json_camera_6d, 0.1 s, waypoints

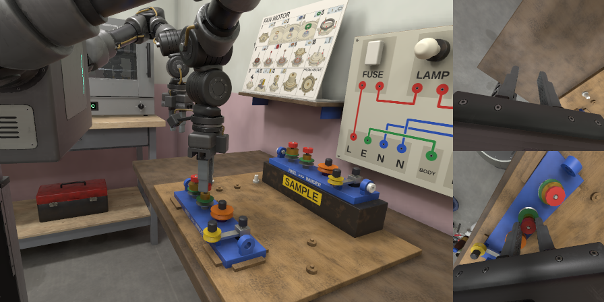R -46 72 612, -5 97 26, 21 -24 95, 25. L -175 -81 981, -5 97 26, 83 18 -53, 33. Camera 316, 5 -97 -26
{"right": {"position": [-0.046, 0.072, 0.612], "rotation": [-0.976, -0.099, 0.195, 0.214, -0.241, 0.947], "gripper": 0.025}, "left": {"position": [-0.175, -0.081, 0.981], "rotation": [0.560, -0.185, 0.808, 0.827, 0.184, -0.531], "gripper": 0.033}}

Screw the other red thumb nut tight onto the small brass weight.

{"right": {"position": [-0.046, 0.072, 0.612], "rotation": [-0.572, -0.234, 0.786, 0.819, -0.108, 0.563], "gripper": 0.000}, "left": {"position": [-0.175, -0.081, 0.980], "rotation": [0.560, -0.186, 0.808, 0.827, 0.185, -0.531], "gripper": 0.033}}
